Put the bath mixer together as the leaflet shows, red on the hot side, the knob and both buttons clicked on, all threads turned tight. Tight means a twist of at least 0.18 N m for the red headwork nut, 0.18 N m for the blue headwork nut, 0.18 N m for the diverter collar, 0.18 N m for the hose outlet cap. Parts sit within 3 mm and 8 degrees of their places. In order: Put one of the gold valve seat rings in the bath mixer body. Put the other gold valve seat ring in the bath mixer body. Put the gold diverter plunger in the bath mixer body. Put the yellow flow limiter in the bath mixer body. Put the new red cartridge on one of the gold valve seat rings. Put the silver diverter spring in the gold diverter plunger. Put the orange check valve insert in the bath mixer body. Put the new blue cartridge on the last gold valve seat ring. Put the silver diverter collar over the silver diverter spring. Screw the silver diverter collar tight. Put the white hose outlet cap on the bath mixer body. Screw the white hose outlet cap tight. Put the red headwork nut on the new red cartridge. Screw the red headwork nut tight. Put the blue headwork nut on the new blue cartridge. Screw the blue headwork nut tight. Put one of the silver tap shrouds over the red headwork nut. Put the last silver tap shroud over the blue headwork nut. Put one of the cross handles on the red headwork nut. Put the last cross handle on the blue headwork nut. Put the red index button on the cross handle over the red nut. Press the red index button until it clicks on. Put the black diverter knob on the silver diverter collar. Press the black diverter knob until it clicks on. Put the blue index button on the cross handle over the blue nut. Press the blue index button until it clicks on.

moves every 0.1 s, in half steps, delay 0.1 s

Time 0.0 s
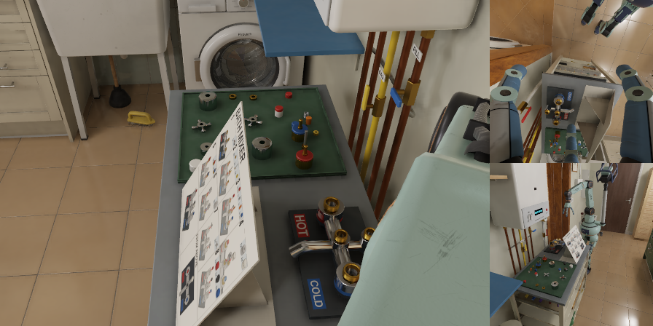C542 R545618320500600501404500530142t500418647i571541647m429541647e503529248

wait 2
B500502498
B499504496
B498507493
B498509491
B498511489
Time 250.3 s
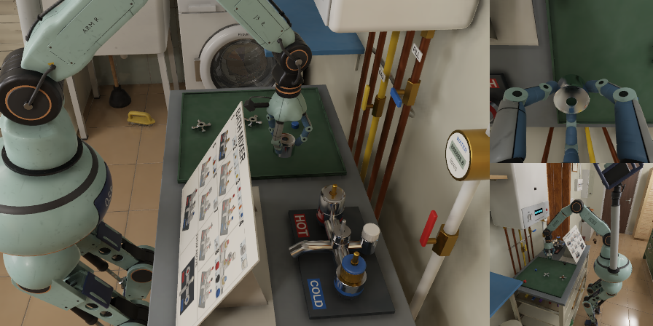C542 R525681472500600500544500590050t500468646i528516646m470517646e463560459

R515494392
R515494392
R514490394
R515474404
R514454415500500500500
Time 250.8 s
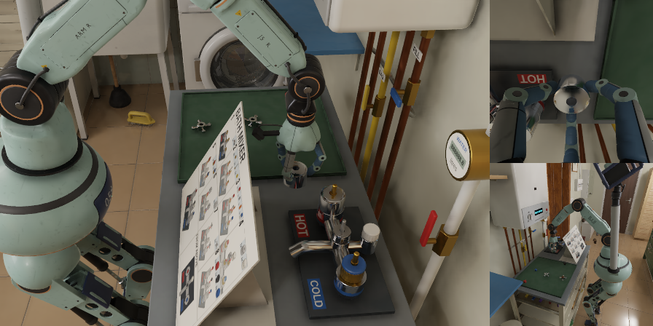C542 R529679446500600500545500590050t500468646i528516646m470517646e464560448

R513434424
R512426426
R515438418
R520458407
R524476398
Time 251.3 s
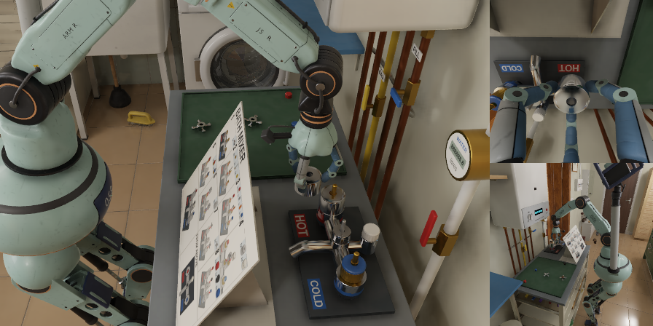C542 R533662423500600500544499590050t500468646i528516646m470517646e460556438

R526486394
R530490395
R535492398
R542494403
R546496408
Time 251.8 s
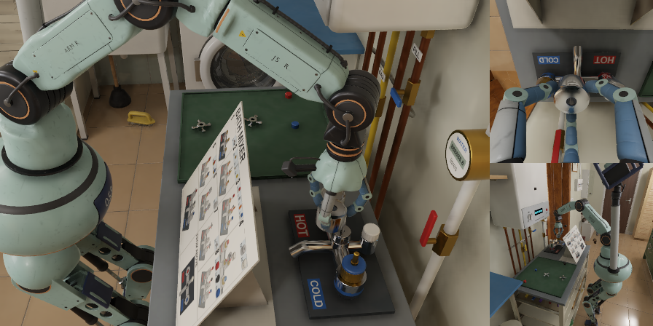C542 R542659392500600500544500590050t500468646i528516646m470517646e466568423

R542498427
R534500446
R521500473
R507500490
hold
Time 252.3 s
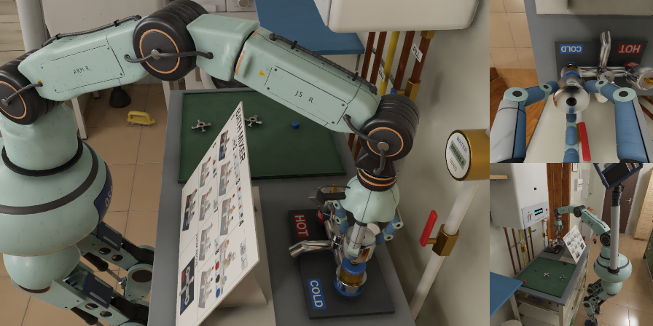C542 R550658380500600500544500590050t500468646i528516646m470517646e472581415

hold
R501516503
R501534506
R502546504
R502548501
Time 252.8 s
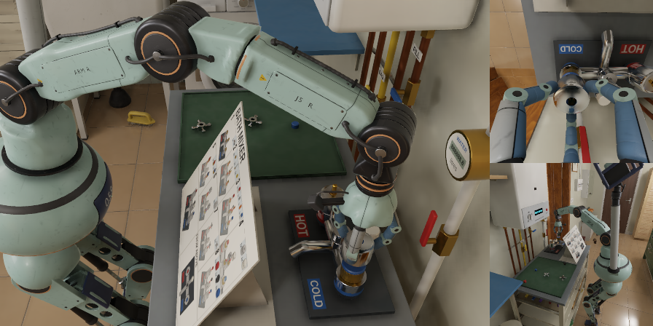C542 R550665381500600500544500590050t500468646i528516646m470517646e473583415

R500550500
R497550501
R499542502
R500532500
R500518500
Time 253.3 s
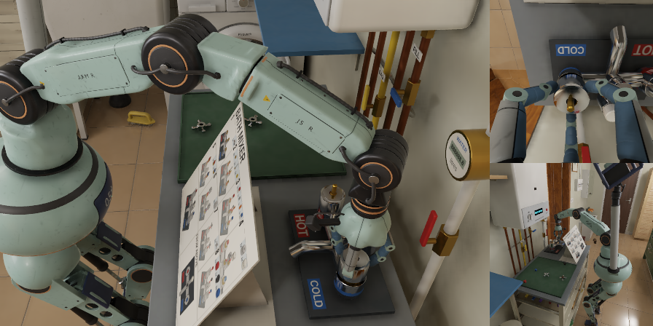C542 R550676381500600500544500590050t500468646i528516646m470517646e474586415

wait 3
Rt500507499i492496498m509495498
Rt500499500i499500500m500500501
Rt500498500i502501500m498501500
Rt500496500i503502500m497502500
Rt500495500i505503500m496503500
Rt500495500
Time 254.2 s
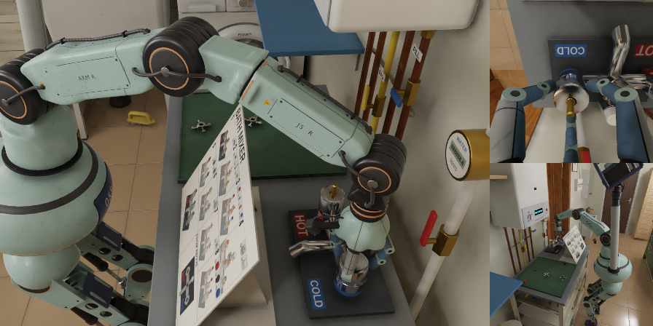C542 R550677381500600500544500590058t500463646i532518646m467519647e475588415

Rm499501500
R500500500
R499486502
R498458503
R487446515500506500500
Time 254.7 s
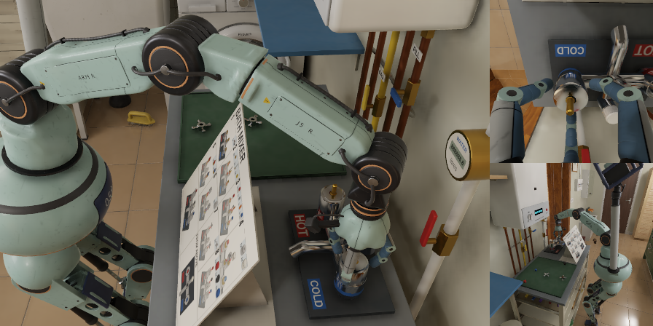C542 R550673381500600500544500590063t500460646i534520646m465520647e474585415

R468458536500514500500
R454478561500524500500
R444496578500538500500
R445510588500548500500
R449514593501552503500
